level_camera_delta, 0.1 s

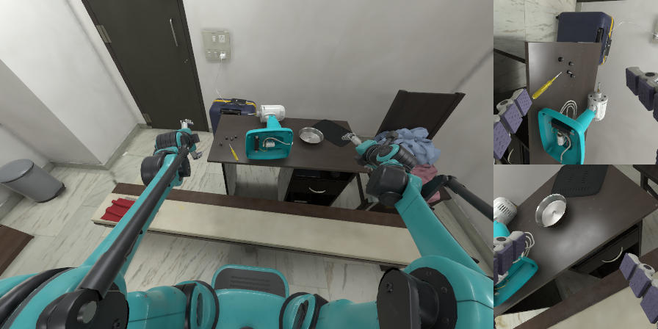R 437 513 509, 15 63 77, 61 56 -57, 116. L -221 510 571, -1 62 78, -26 -76 60, 116. Camera 766, 0 77 64, 100 0 0

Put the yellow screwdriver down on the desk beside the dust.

done
